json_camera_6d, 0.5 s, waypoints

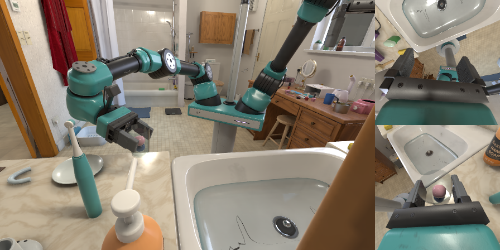R -123 35 448, 85 51 -13, -37 40 -84, 56. L 346 -162 332, -4 90 44, -90 -22 38, 94. Camera 1199, 4 -90 -44
{"right": {"position": [-0.123, 0.035, 0.448], "rotation": [0.381, -0.760, -0.527, -0.366, 0.400, -0.840], "gripper": 0.056}, "left": {"position": [0.346, -0.162, 0.332], "rotation": [-0.437, 0.377, -0.817, -0.898, -0.223, 0.378], "gripper": 0.094}}

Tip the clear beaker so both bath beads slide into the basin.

{"right": {"position": [-0.110, 0.037, 0.448], "rotation": [0.420, -0.744, -0.519, -0.349, 0.395, -0.849], "gripper": 0.051}, "left": {"position": [0.346, -0.162, 0.332], "rotation": [-0.437, 0.377, -0.817, -0.898, -0.223, 0.378], "gripper": 0.094}}
